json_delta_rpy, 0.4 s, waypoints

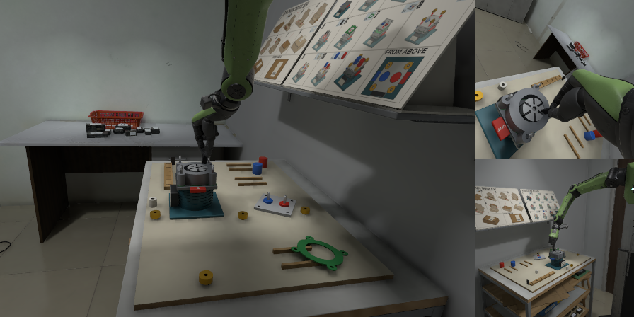R 285 -508 979, 11 -8 -99, 89 45 7, 0, tips 15 40 125, 16 54 125, 6 45 65, -10 42 57. Base. Camera -435 -394 1193, 92 -26 -30, -25 -97 7

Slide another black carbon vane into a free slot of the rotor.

{"arm": {"position": {"x": -1.6, "y": 2.3, "z": -2.3}, "rotation": {"roll": 0.0, "pitch": 0.5, "yaw": -2.0}, "thumb": {"thumb_x": 0.4, "thumb_y": 7.2, "thumb_z": -3.0}, "index": {"index_x": 1.1, "index_y": -7.1, "index_z": -2.0}, "middle": {"middle_x": 0.0, "middle_y": 0.0, "middle_z": -0.1}, "ring": {"ring_x": 0.1, "ring_y": -0.8, "ring_z": 0.7}}}
